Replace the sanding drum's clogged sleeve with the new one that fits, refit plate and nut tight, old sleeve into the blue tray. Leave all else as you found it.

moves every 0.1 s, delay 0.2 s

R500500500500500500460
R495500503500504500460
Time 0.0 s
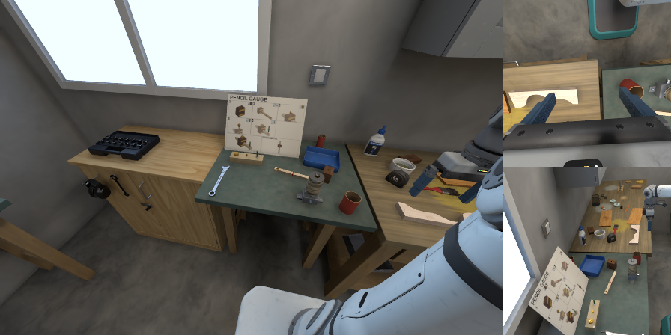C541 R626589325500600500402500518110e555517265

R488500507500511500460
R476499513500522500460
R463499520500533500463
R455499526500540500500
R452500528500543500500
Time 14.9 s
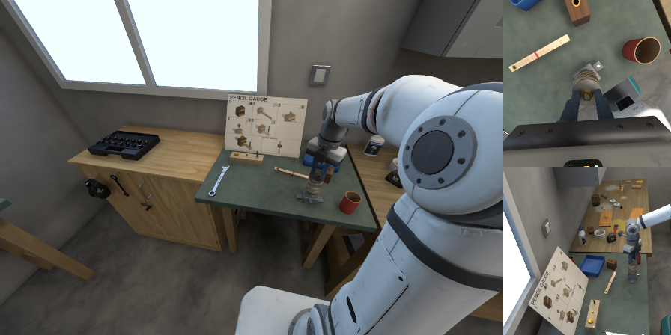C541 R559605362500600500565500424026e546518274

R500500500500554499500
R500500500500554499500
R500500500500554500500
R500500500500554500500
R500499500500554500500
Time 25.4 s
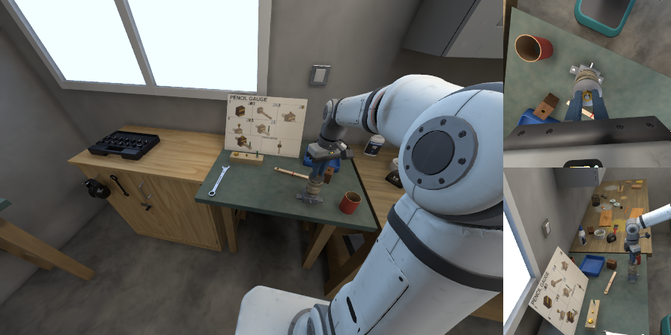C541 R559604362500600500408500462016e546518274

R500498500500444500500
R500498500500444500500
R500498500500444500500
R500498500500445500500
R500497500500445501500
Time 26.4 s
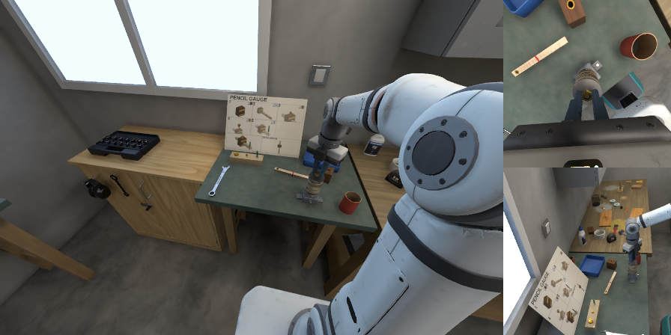C541 R559604363500600500569500427016e546518274

R499492499
R496484499
R482483499
R466488499
R454498498
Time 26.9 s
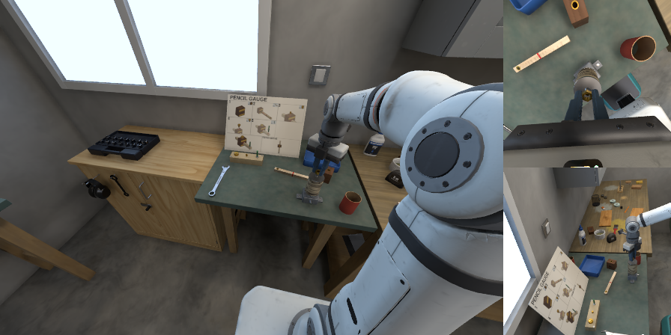C541 R557599362500600500570500428016e545517272

R450509498
R452522499
R459532498
R472543499
R484550499
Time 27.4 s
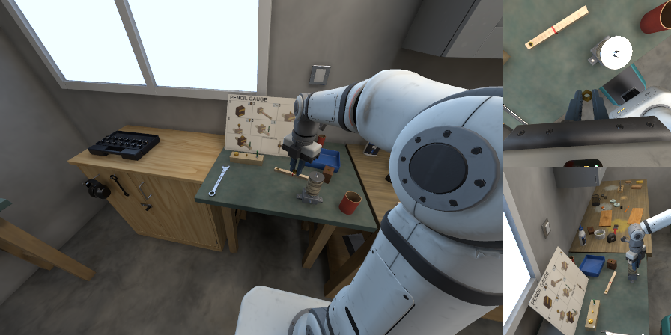C541 R533604362500600500570500428016e541518273

R493553500
R498551500
R499541499
R500530499
R500519499
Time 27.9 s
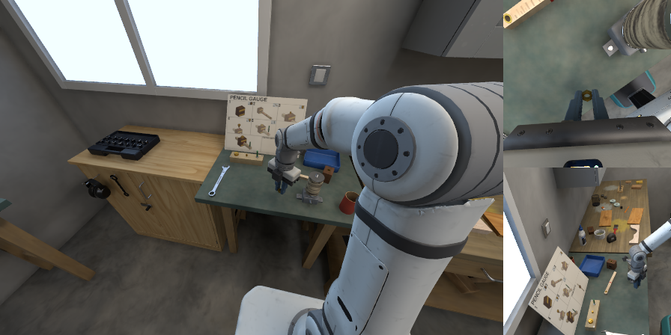C541 R527630361500600500570500428016e539521285

R500513500
hold
R500501500
hold
hold
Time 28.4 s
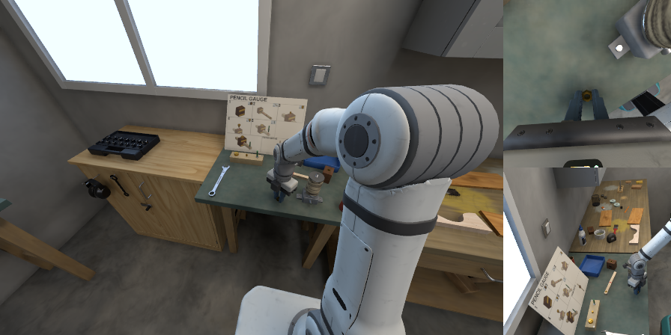C541 R527638361500600500570500428016e538522289

R500501500500500500514
hold
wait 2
R500500500
hold
R500496500
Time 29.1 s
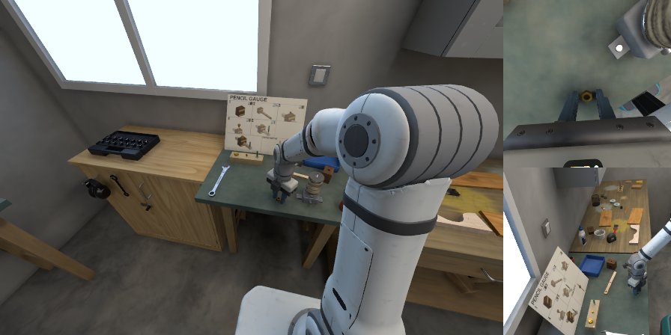C541 R527638361500600500570500428030e538522288

R500489500
R500477500
R500464500
R500454500
R500450500
R502449500
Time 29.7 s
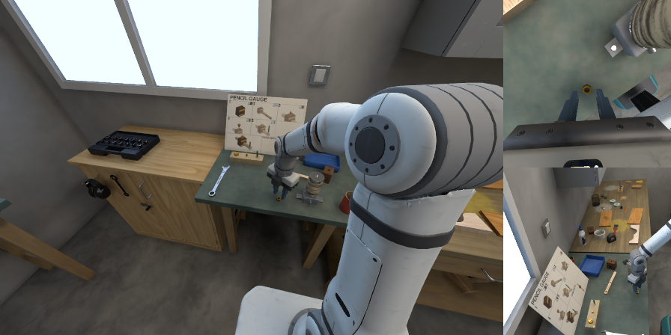C541 R527626361500600500570500428030e539519280

R505450501
R515455501500500500540
R529463501
R540475501
R547488502
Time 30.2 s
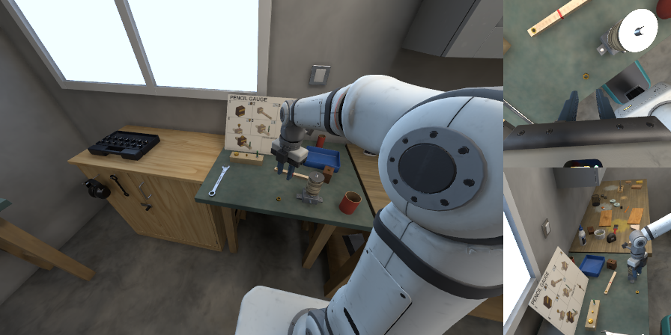C541 R530602361500600501570501428030e541517272

R549499503
R548509502
R536517501
R519523500
R506523500
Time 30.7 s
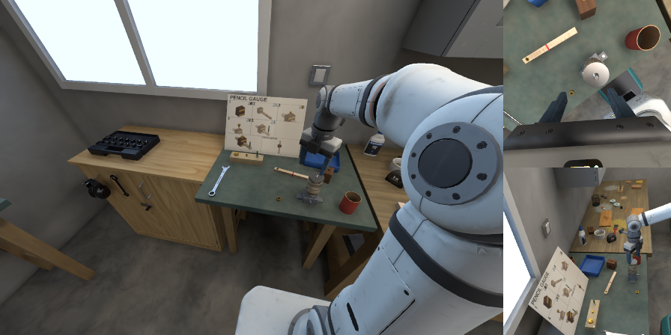C541 R556598362499600500570501428070e546517273

R501518500500500499500
R500510500
R499504500
hold
R500500500
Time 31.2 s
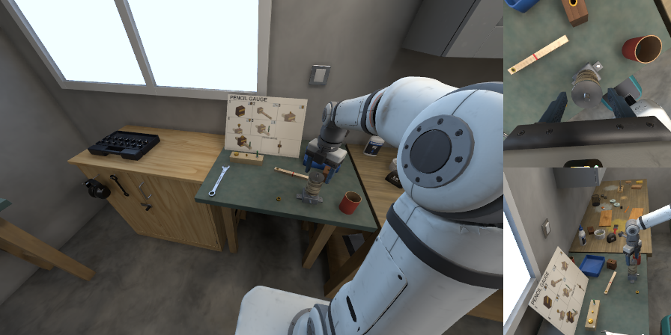C541 R559607363500600500570500428070e546518275

R500500500500500500460
R500500500500500500460
R500500500500500500460
R500500500500500500460
R500500500500500500460
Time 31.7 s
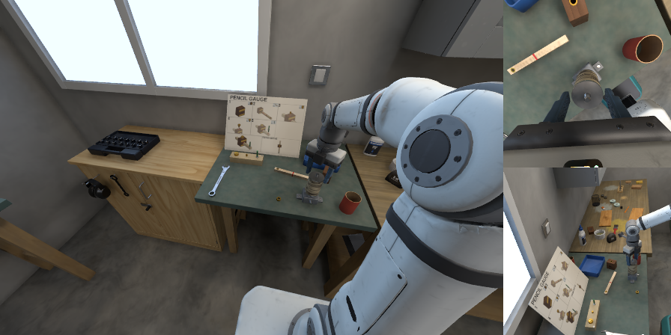C541 R559607363500600500570500428053e546518275

R500500500500500500490
R500500500500500500490
R500500500500500500490
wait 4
R500492500
R499482501
R493469504
R484463510
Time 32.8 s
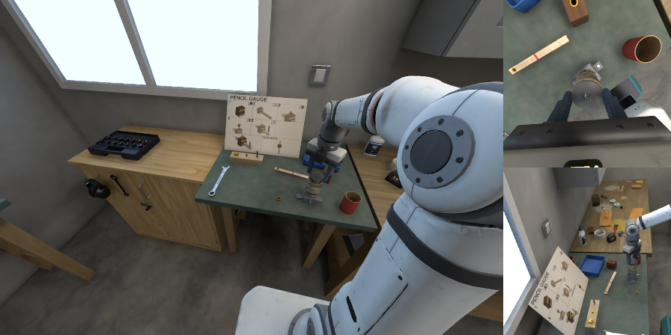C541 R559605363500600500570500428053e546518275

R471472519
R461489526
R456505530
R458516528
R467531521
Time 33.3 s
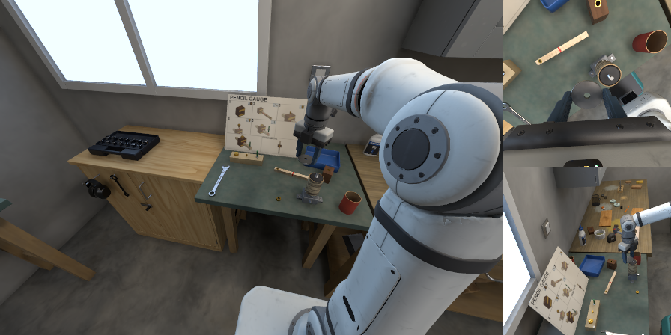C541 R545593372500600500570500428053e544518278

R477543515
R488551508
R496554502
R500555499
R501552499
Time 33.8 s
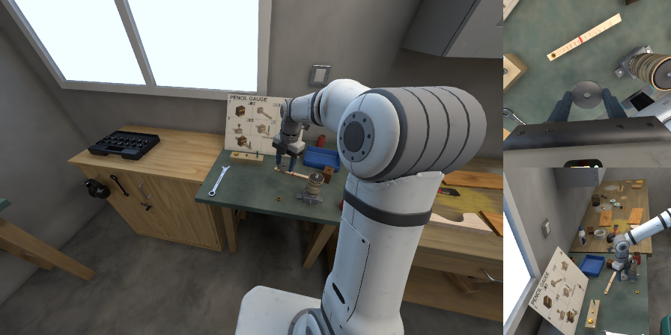C541 R532616380500600500570500428053e540524294

R500542500
R500530500
R500520499
R500513500
hold
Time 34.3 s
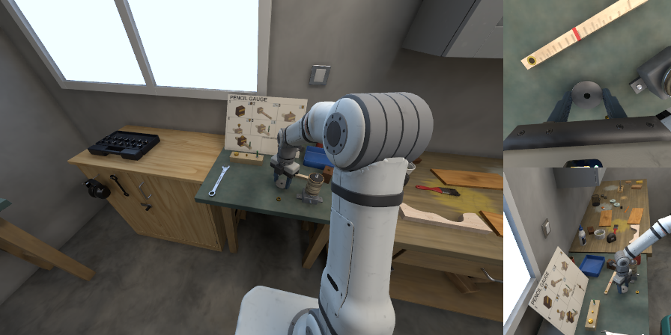C541 R532637380500600500570500428053e539527302

R500501500
hold
hold
R500501499500500500518
hold
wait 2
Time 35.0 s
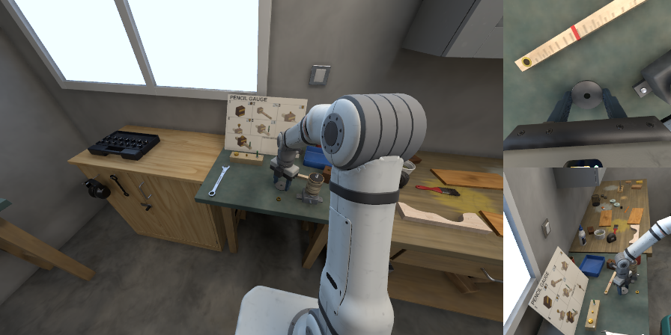C541 R532638380500600500570500428057e539528302

hold
R500500501
R500496501
R500489500
R500477500
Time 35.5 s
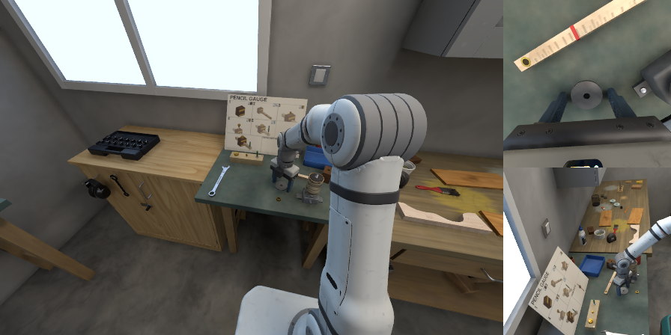C541 R532638380500600500570500428071e539528302

R500463500
R500453500
R500449499
R501449500
R502449499
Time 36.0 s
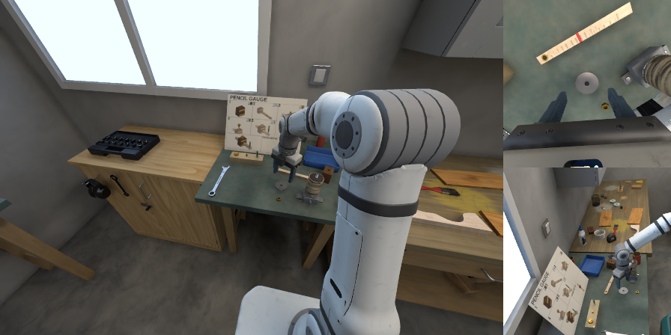C541 R532618380500600500570500428071e540524294

R508452495
R517456488
R528467481
R537481476
R542495473
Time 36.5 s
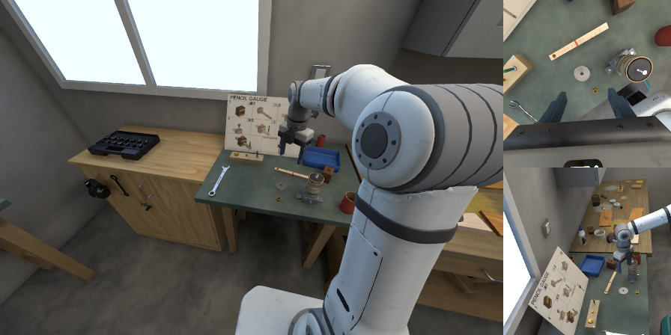C541 R537595376500600500570501428071e541521286

R542506473
R534519477
R522534485
R511540493
R504536498
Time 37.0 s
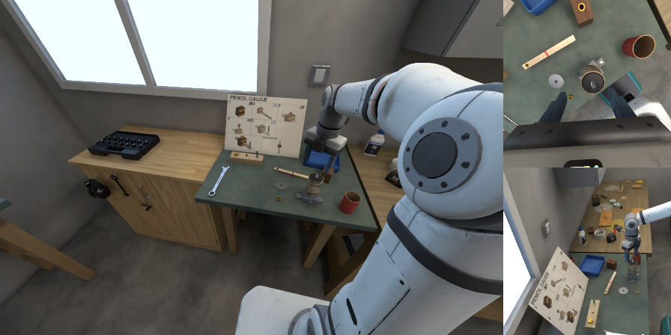C541 R558600363499600500570501428071e546518274

R501528500
R500522500
R499514500
R499506500
hold
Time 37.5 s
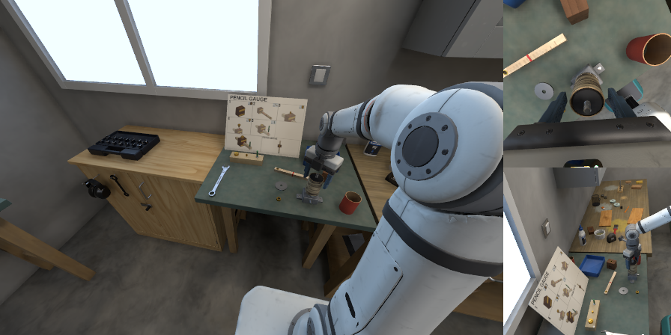C541 R559614363500600500570500428071e547518278

hold
R500500500500500500480
hold
hold
hold
hold
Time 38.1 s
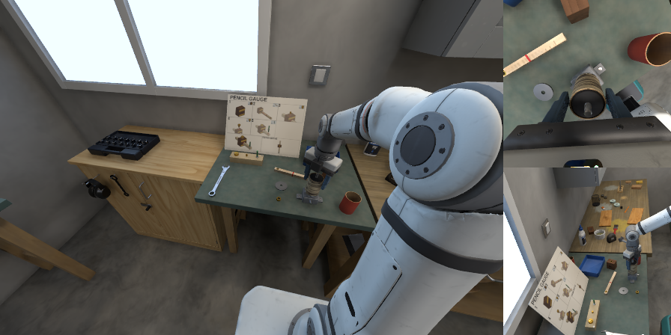C541 R559615363500600500570500428054e547519278

hold
R500499500
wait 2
R500500500
hold
R500496500
R500488500
R500477500
R500467500
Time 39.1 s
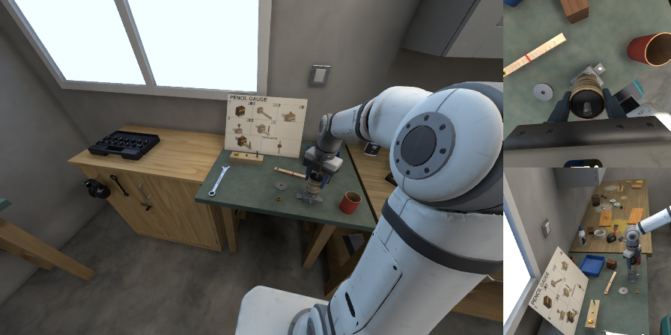C541 R559614363500600500570500428052e546518277

R500461500
R500459500
R501459502
R503460507
R509469518
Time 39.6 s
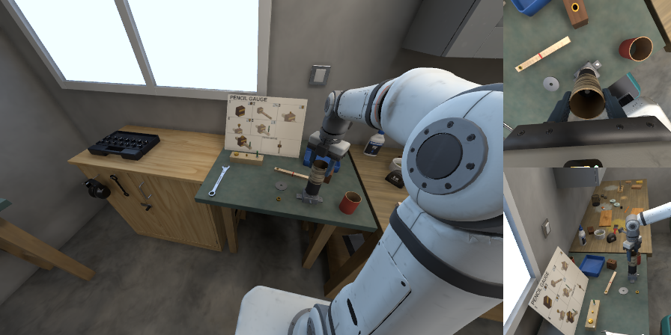C541 R559595363500600500570500428052e546517272

R517482534
R523493545
R525499549
R525500549
R524501550
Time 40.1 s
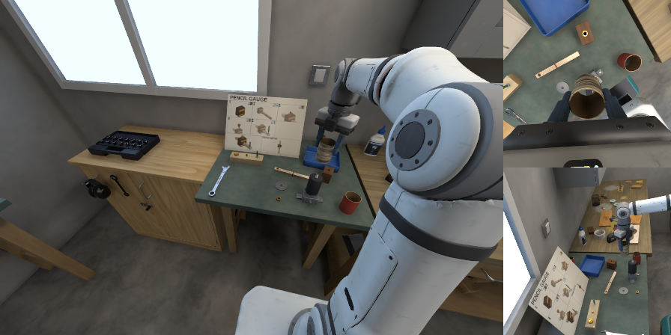C541 R565583376500600500570500428052e549520284

R524501550
R525501550
R525504549
R524511548
R520524541
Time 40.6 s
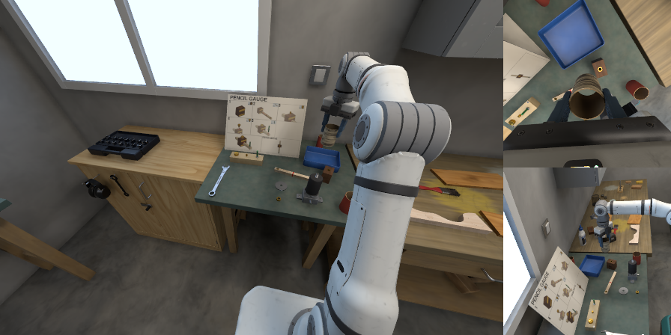C541 R578583402500600500570500428052e557535312

R515539530
R509547518
R504550507
R500544501
R499531500
